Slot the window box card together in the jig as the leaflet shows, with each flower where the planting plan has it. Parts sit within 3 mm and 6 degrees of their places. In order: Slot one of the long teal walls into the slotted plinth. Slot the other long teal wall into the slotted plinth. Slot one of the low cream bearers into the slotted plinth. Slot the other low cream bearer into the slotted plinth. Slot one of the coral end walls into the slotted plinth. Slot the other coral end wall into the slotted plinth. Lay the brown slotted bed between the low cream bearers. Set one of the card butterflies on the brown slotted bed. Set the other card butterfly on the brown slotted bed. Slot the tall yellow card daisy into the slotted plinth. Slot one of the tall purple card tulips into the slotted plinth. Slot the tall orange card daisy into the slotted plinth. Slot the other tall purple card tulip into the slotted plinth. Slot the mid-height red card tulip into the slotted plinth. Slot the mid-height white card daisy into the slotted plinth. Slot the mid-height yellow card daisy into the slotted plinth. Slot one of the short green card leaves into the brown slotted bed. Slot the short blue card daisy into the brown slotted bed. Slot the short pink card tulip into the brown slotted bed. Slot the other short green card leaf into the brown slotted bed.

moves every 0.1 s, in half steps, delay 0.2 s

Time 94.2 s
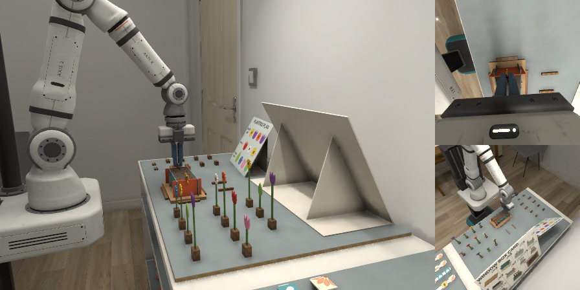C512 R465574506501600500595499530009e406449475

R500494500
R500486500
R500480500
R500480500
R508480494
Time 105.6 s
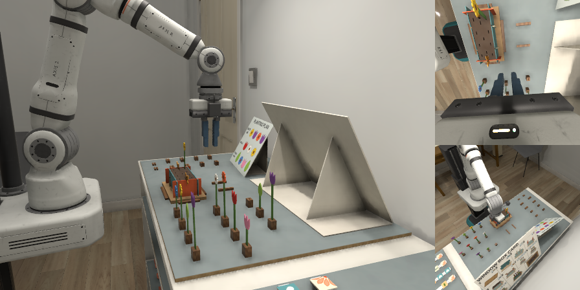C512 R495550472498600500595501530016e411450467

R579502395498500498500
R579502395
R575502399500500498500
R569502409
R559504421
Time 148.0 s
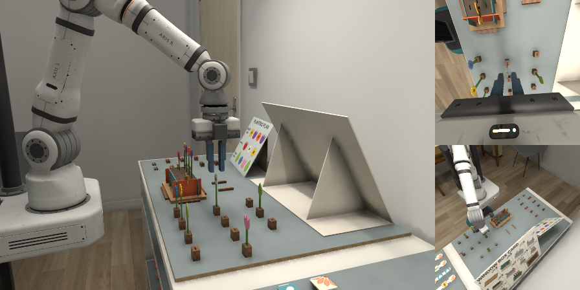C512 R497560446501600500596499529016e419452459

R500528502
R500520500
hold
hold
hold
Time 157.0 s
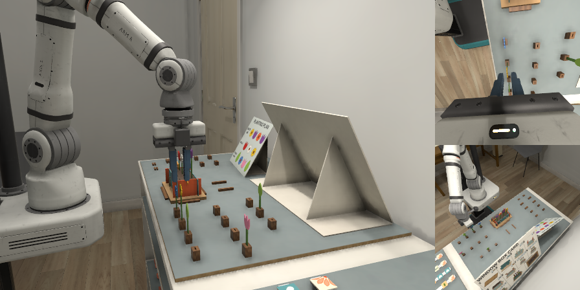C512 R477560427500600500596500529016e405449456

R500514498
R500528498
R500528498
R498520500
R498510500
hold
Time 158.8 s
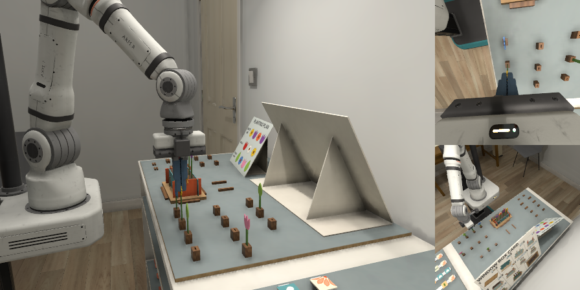C512 R477566427500600500596500529001e409449455

R500468500
R500464502
R498456508
R498444524
R498430544
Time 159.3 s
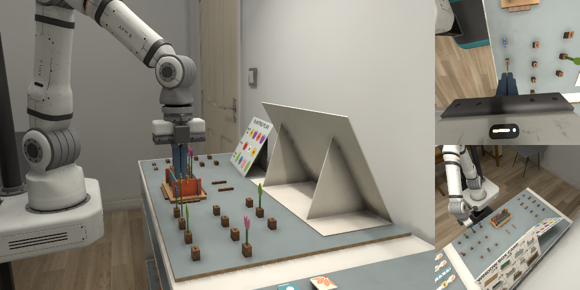C512 R477557427500600500596500529001e404448457

R495430574
R491438598
R491446614
R491452618502498500500
R493454620
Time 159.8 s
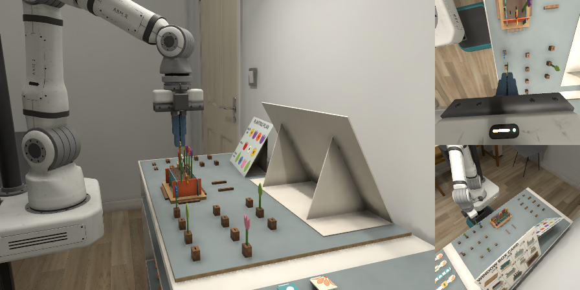C512 R476541442500600499596500529001e392447463

R495462618
R499500606
R499542586
R501568552
R500574524
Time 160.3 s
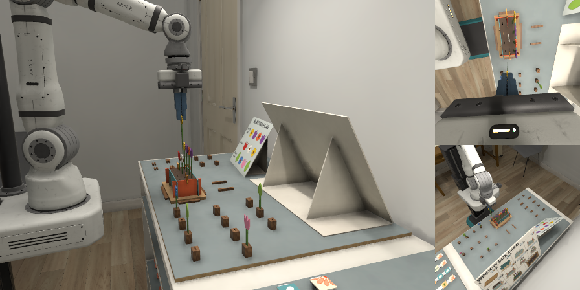C512 R473532472501600499595499530001e384446464

R500566506
R500548500
R500528500
R498514500
R500506500
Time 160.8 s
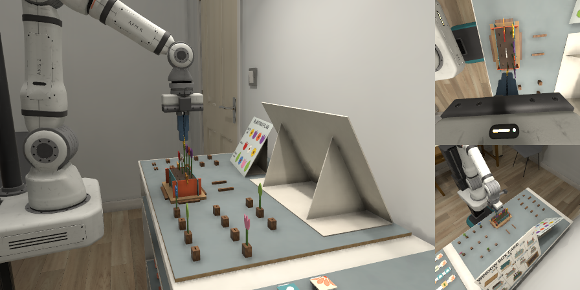C512 R474548479500600500595500530001e392447465

hold
hold
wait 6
R498502498
R498506498
R498506498
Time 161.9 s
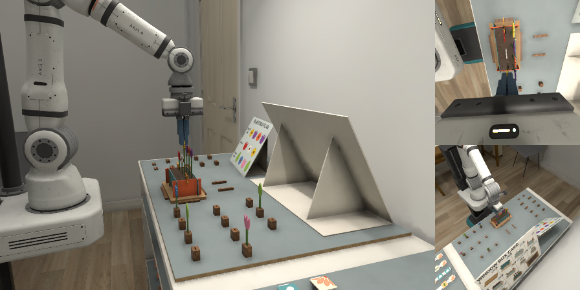C512 R474550479500600500595500530001e393447465

R500506500
R500506500
hold
R500502500
hold
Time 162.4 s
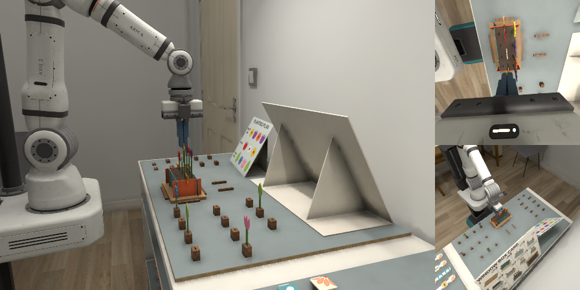C512 R473552479500600500595500530001e393447465

hold
hold
R500500500
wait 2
R500502500
R500506500
R502514500
R502520502498500502500
R502528502
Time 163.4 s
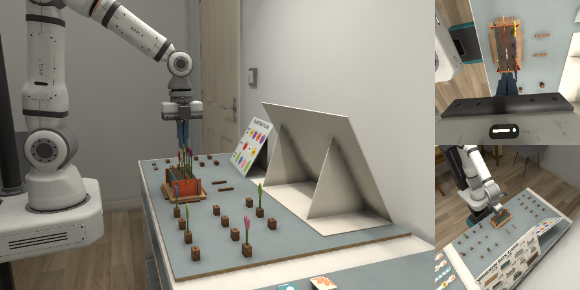C512 R473553479500600500595500530001e394447466

R500534500
R498534498
R500530500
R500522502
R500514500
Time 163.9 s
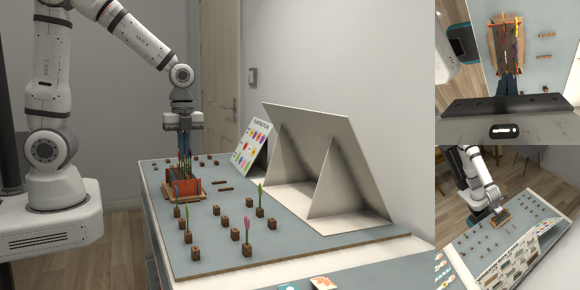C512 R474561479499600499595501530001e399447466

R500506500
hold
hold
hold
R500502500500500500510
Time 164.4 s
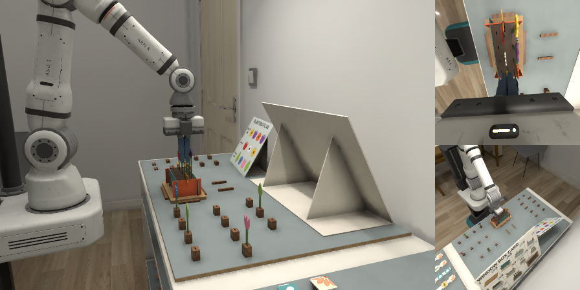C512 R474563479500600499595501530001e401448467

R500502500500500500507
hold
hold
hold
hold
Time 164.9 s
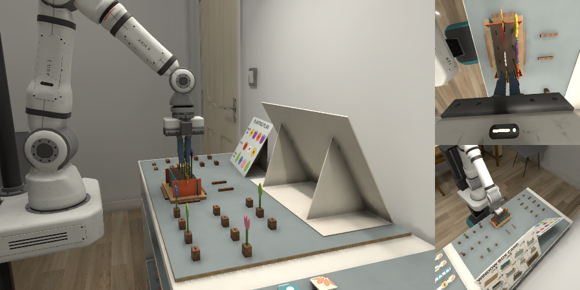C512 R474564480500600499595501530006e402448467

R500494500
R500484500
R500478500
R500478500
R498482490
R498484474
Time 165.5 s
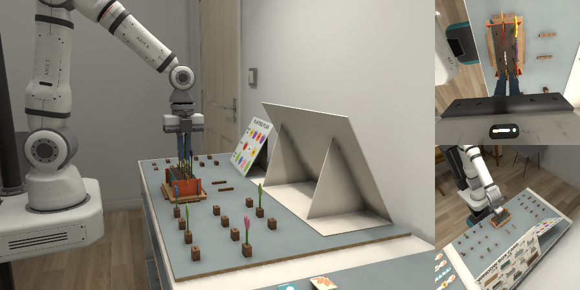C512 R474561480500600499595500530006e400447467

R499490450500500500510
R499496428
R503504406
R511508390500500500500
R537512392
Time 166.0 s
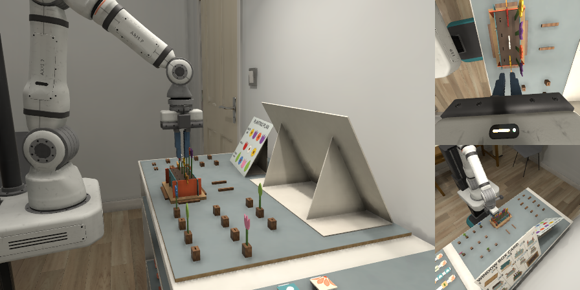C512 R473558470500600500595500530015e396447465

R573512411
R603512439
R618510467
R622510483
R620510491500502498500
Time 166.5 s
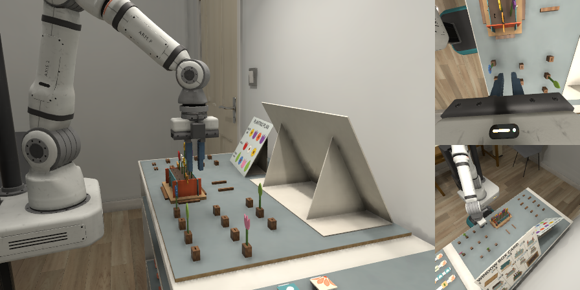C512 R487560446499600500595501530016e411450460

R610510493
R594510495500500498500
R576510495
R556512497
R536510498
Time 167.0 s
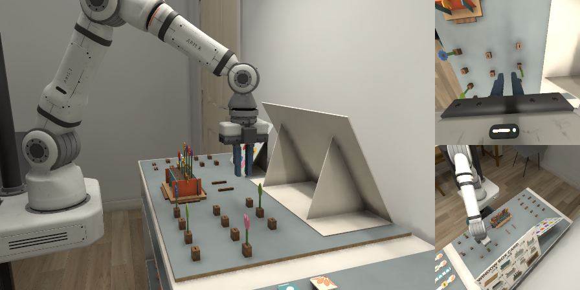C512 R516562443499600500596500529016e435460456

R518508500
R506504500
hold
R500500500
hold
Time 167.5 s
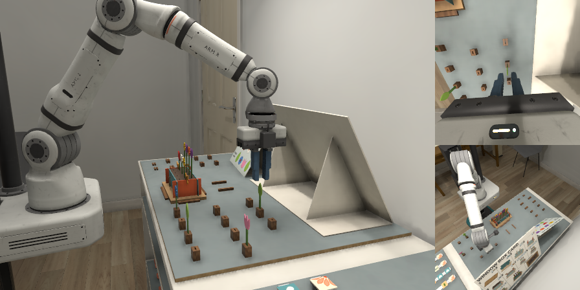C512 R525565442500600500596500530016e442464455

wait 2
R500514500
R500526500
R500530500
R498520500
R498510500
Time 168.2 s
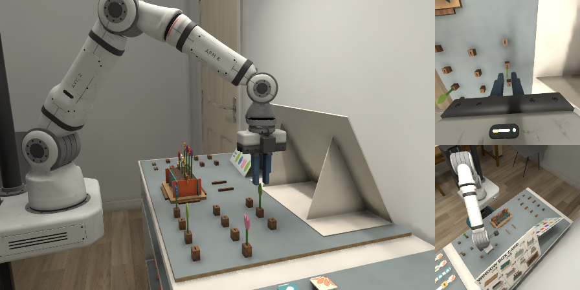C512 R525569442500600500596500530016e443465455

hold
hold
R500500500500500500484
hold
hold
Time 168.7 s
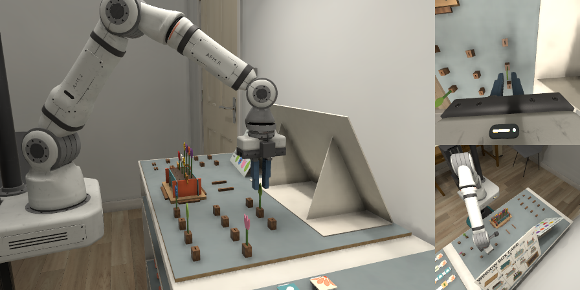C512 R525571442500600500596500530016e444466455

R500498500
hold
hold
R500500500
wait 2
R500484500
R500470500
